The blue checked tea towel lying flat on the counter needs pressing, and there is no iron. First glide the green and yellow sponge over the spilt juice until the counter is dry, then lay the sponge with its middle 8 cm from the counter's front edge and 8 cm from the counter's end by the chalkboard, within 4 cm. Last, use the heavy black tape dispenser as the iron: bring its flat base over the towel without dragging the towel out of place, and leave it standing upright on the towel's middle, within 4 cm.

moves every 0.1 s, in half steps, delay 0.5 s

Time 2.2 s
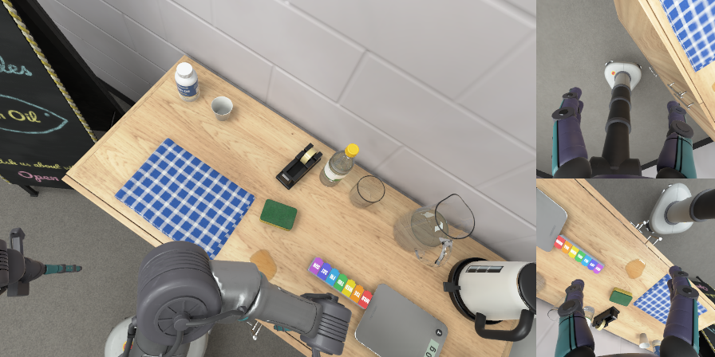C569 R534665242500600500402500480083t500450596i508549597m492549597e486596253 L417663260500600500598500520083t500550596i508451597m492451597e368604239

hold
R501500504504502497500t500504500i500496500m500496500
R502500510509506492500t500507503i500495502m500495502
R504500522520514484500t500522504i500483504m500483504
R506502537530522477500t500501499i500499499m500499499
R507502552544534474500t500511501i500491501m500491501
R507502564556548474500t500490496i500508497m500508497
R505500566562560483500i500506498m500506498
R501498565564566495500
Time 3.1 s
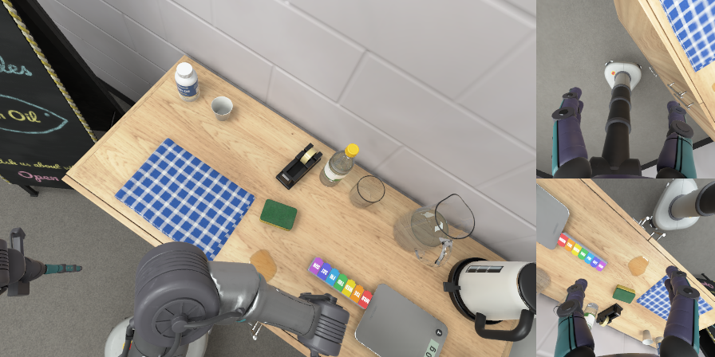C569 R535665244507599508401508486074t500458599i508543599m492543599e485595252 L417663260500600500598500520083t500550596i508451597m492451597e368604239

R499496563566568509500t500496499
R496496561566568521500
R494498558567564533500
R493498552566560542500
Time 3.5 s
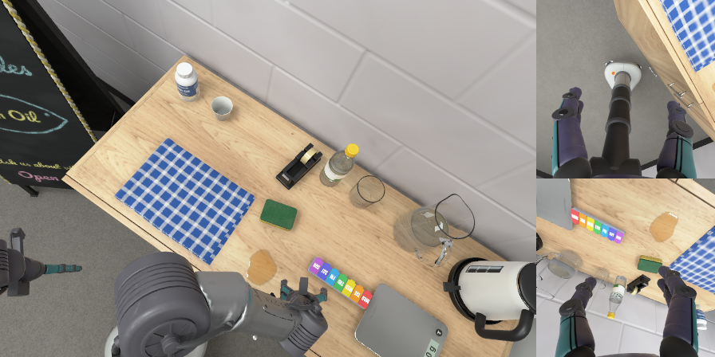C569 R536665256528590535404523519069t500460598i508541598m492541598e483591249 L417663260500600500598500520083t500550596i508451597m492451597e368604239

R492496550565556548500
R490494548564552552500
R488492547564548554500
R489492544564544556500
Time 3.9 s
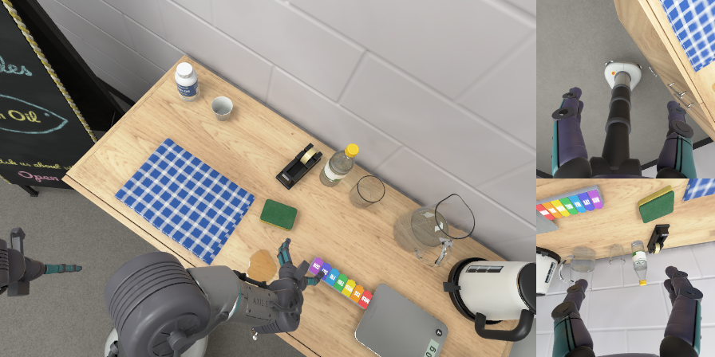C569 R535665270543571555427492568080t500454596i508545597m492545597e482591249 L417663260500600500598500520083t500550596i508451597m492451597e368604239

R491492544566542556500
R491490542568542555500
R490488538568544553500
R494488536568544553500
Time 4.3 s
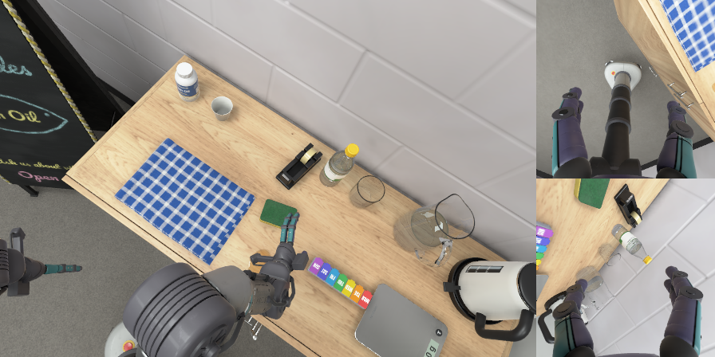C569 R533664281545558568473436572080t500454596i508545597m492545597e488590246 L417663260500600500598500520083t500550596i508451597m492451597e368604239

R496488533568546551500
R497488531565550550500
R499490529563554548500
R498490525561558546500
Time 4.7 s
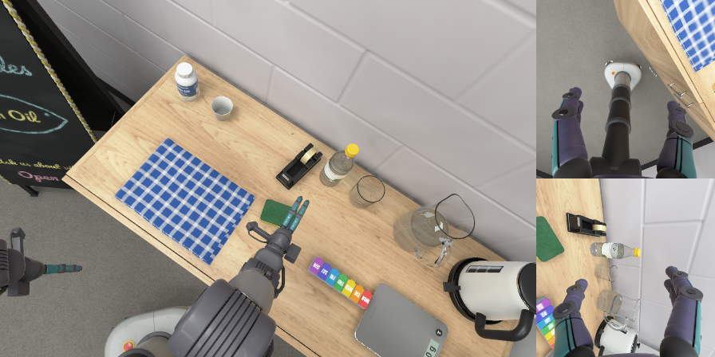C569 R531662291548540578526409531080t500454596i508545597m492545597e499591242 L417663260500600500598500520083t500550596i508451597m492451597e368604239

R500492522556564545500
R499494520550568546500
R497496517545570547500
R494498515538574546500
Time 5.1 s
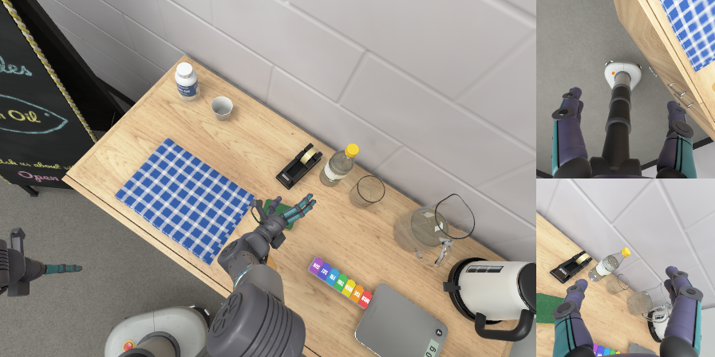C569 R531659298565524573560426471080t500454596i508545597m492545597e508598242 L417663260500600500598500520083t500550596i508451597m492451597e368604239

R494500513530572546500
R492502512522568545500
R491502510513558540500
R491500508508546533500
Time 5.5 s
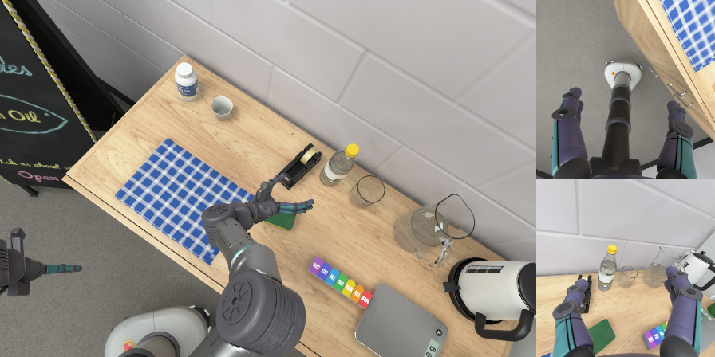C569 R531657303586526544551470419080t500454596i508545597m492545597e510606246 L417663260500600500598500520083t500550596i508451597m492451597e368604239

R493500505504532524500
R494500503502520514500
R498500500501510508500
hold
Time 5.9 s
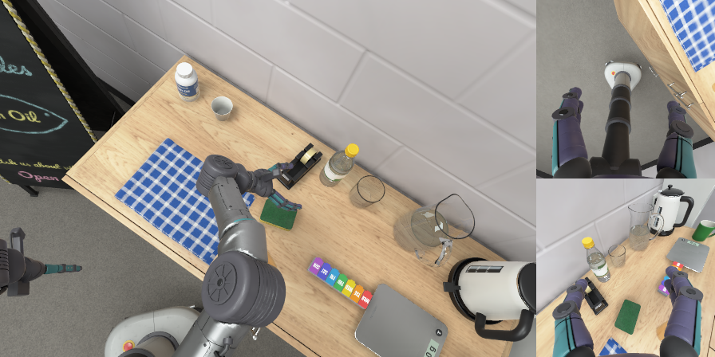C569 R529658305586551504506498400080t500454596i508545597m492545597e504612253 L417663260500600500598500520083t500550596i508451597m492451597e368604239

hold
R500498500
hold
hold
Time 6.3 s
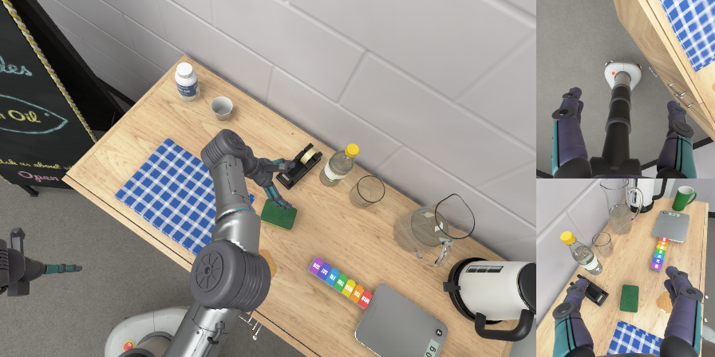C569 R528659306576564488484500401080t500454596i508545597m492545597e500615257 L417663260500600500598500520083t500550596i508451597m492451597e368604239

R500506498e498508500 L500506498e500506500
R500516498e498518500 L500516498e500516500
R500524500e500528500 L500524500e500526500
R500534500e500536502 L500534500e500536500
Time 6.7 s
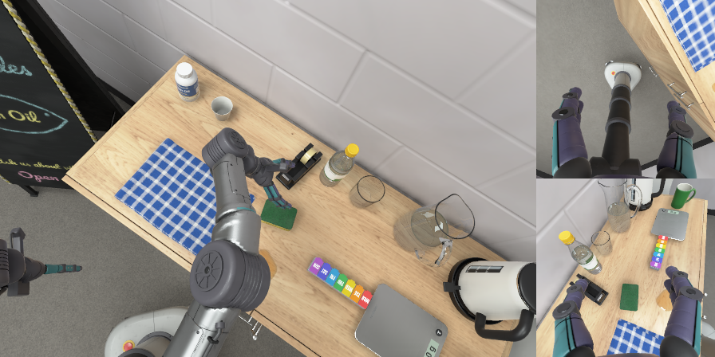C569 R528659306575565488484500401080t500454596i508545597m492545597e500616257 L417663260500600500598500520083t500550596i508451597m492451597e368604239

R500544500e498544502 L500544500e500544502
R500552500e498548502 L500552500e500548502
R500552498e500550502 L500552500e500548502
R500548498e500548502 L500548498e500546502
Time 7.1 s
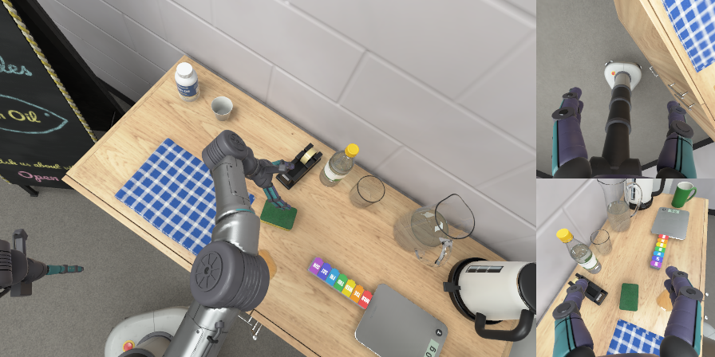C569 R528661305575565488484500401080t500454596i508545597m492545597e500617257 L417666260500600500598500520083t500550596i508451597m492451597e368606239

R500544500e500544502 L500544498e500544500
R500542500e498544502 L500542500e500542500
R500542498e500544500 L500542500e500542500
R500542498e500544500 L500542498e500544500
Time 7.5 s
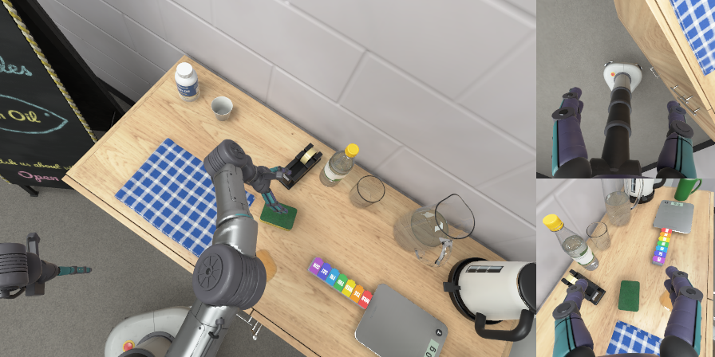C569 R528672306575565488484500401080t500454596i508545597m492545597e500626258 L417676260500600500598500520083t500550596i508451597m492451597e368615239

R500542500e498544500 L500542498e500544500
R500544500e498546502 L500546500e500546502
R500544500e500546500 L500546500e500544502
R500542498e500544500 L500542500e500542500
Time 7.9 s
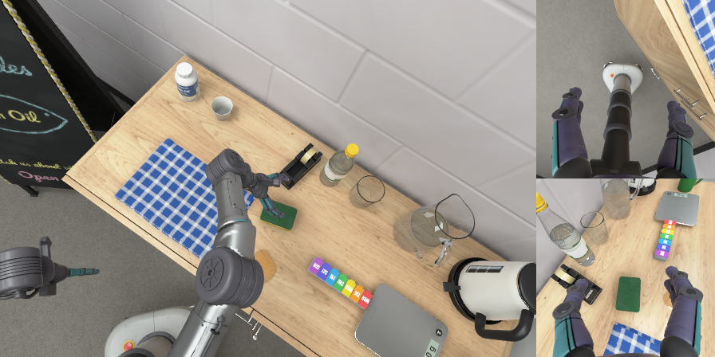C569 R528682306575565488484500401080t500454596i508545597m492545597e500637258 L417686260500600500598500520083t500550596i508451597m492451597e368625240

R500542498e500544500 L500542500e500542500
R500542500e500544500 L500542498e500544500
R500540500e498544500 L500540498e500542500
R500542500e498544500 L500542500e500544500
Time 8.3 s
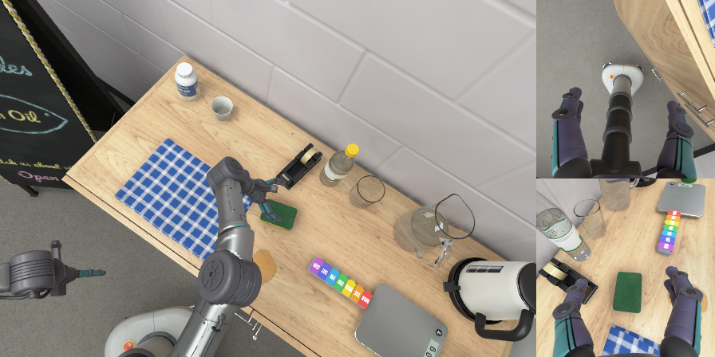C569 R528691306575565488484500401080t500454596i508545597m492545597e500646258 L417696260500600500598500520083t500550596i508451597m492451597e368635240

R500542498e500544500 L500542500e500544500
R500538498e500542500 L500538500e500542500
R500528500e500536500 L500528500e500536498
R500518500e500526500 L500518500e500524500
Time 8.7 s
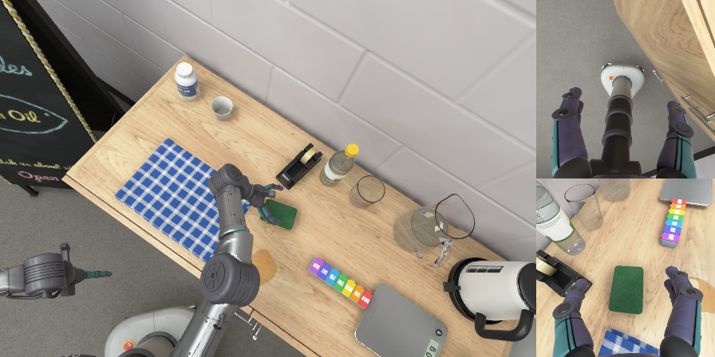C569 R528701306575565488484500401080t500454596i508545597m492545597e500656258 L417705260500600500598500520083t500550596i508451597m492451597e368644240

hold
L500502498
hold
hold
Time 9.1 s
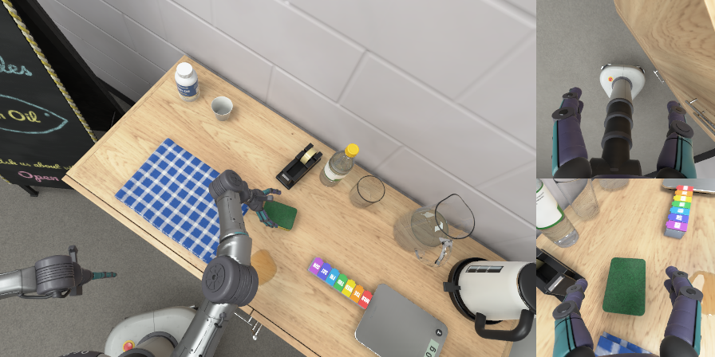C569 R528710305575565488484500401080t500454596i508545597m492545597e500665257 L417714260500600500598500520083t500550596i508451597m492451597e368654239

hold
R504510499500502500500
R508522499
R512538498500502500500
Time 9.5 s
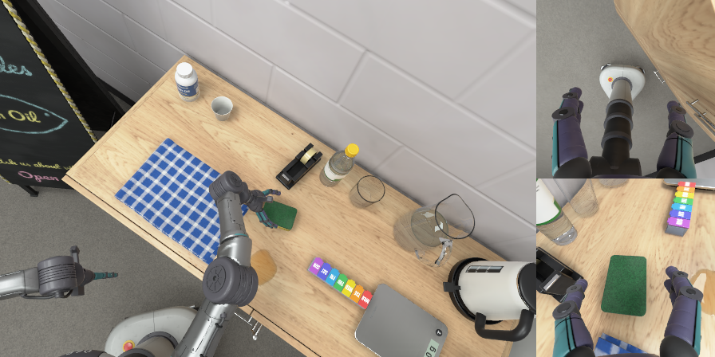C569 R528711306575565488484500401080t500454596i508545597m492545597e500668257 L417716260500600500598500520083t500550596i508451597m492451597e368657239

R514550498500504498500 L500500500
R510548498
R504540499
R502530500
